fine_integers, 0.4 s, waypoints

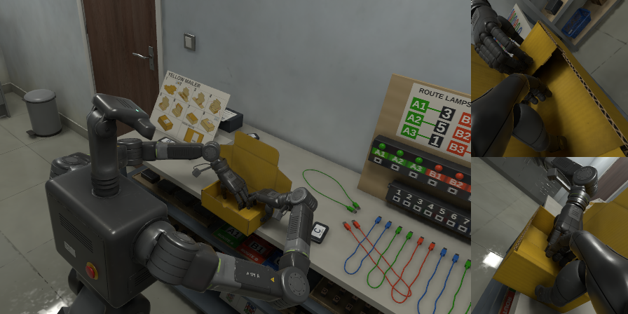R 512 -125 907, 1 35 -94, 4 94 35, 51, tips 15 14 124, 21 80 125, 4 81 125, -12 77 121, -28 80 109. L 536 2 868, 18 -3 -98, 4 100 -2, 72, tips 15 -2 124, 21 -88 125, 4 -89 125, -13 -90 122, -27 -90 109. Base. Camera -364 -675 1805, 67 51 -54, 64 -77 7
51170,-12531,90700,705,30850,5587,5149,1501,1386,12382,2097,7991,12534,414,8078,12498,-1213,7736,12137,-2768,7972,10928,53587,244,86762,613,29600,-356,7164,1453,-184,12423,2105,-8809,12521,418,-8886,12526,-1289,-9019,12194,-2739,-9029,10883,0,0,0

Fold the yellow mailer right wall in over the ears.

51244,-12724,89311,689,31232,2722,3789,1500,2213,12407,2095,7394,12532,414,7461,12492,-1211,7263,12139,-2771,7480,10929,53586,352,85697,656,29661,-609,6857,1544,-525,12481,2134,-8890,12522,419,-8907,12528,-1285,-9039,12193,-2768,-9092,10868,-1,9,0
